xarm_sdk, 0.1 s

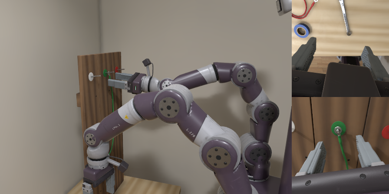R 592 -3 1335, 97 23 9, 20 -95 24, 61. L 476 245 981, 0 0 -100, 0 -100 0, 94. Camera 11 756 1488, 48 -84 -23, -87 -50 0
right.set_servo_cartesian([592.3, -2.7, 1334.7, 68.8, -75.0, 123.8])
right.set_gripper_position(556)
left.set_servo_cartesian([476.1, 245.5, 980.7, 179.9, 0.2, 0.0])
left.set_gripper_position(850)

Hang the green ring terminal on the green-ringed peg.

right.set_servo_cartesian([554.4, -10.5, 1335.9, 69.1, -75.0, 123.5])
right.set_gripper_position(808)
left.set_servo_cartesian([475.5, 245.2, 981.1, 180.0, 0.1, 0.0])
